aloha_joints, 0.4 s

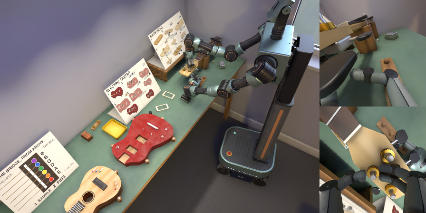R joints 43 -14 66 -11 -110 -121, 614 -123 142, 0 0 -100, -61 80 0, 26, tips 0 -22 129, 12 21 130, -12 21 131. L joints 33 -12 33 71 -78 -44, 527 -116 53, -5 -98 -21, -92 13 -37, 55, tips 0 -28 107, 12 -100 132, -12 -100 131. Torso joints 755. Base. Camera 140 1462 1497, 29 -60 -74, -93 -37 -6
[0.572, -0.209, 0.571, 1.239, -1.362, -0.770, 0.43, 0.000, -0.028, 0.107, 0.012, -0.100, 0.132, -0.012, -0.100, 0.131, 0.755, -0.246, 1.155, -0.194, -1.913, -2.119, 0.20, 0.000, -0.022, 0.129, 0.012, 0.021, 0.130, -0.012, 0.021, 0.131, 0.755, 0.000, 0.000, 0.000]

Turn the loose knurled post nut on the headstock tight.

[0.565, -0.210, 0.587, 1.237, -1.362, -0.780, 0.45, 0.000, -0.028, 0.107, 0.012, -0.105, 0.126, -0.012, -0.100, 0.131, 0.755, -0.246, 1.152, -0.194, -1.912, -2.145, 0.19, 0.000, -0.020, 0.129, 0.012, 0.019, 0.130, -0.012, 0.019, 0.131, 0.756, 0.000, 0.000, 0.000]
